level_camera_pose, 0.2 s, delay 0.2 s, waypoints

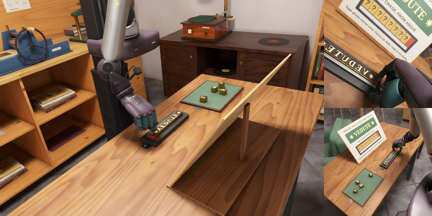R -94 484 734, 0 100 0, 81 0 -59, 18, tips 15 23 124, 15 69 125, 7 44 74, -10 40 66, -22 39 59. Base. Camera 528, -4 48 87, 100 9 0
R476621434500600500581500441018t500500500i500500500m500500500r500500500l500500500 B500500500

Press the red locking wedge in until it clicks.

R476624434500600500581500441018i500499500 B501500500
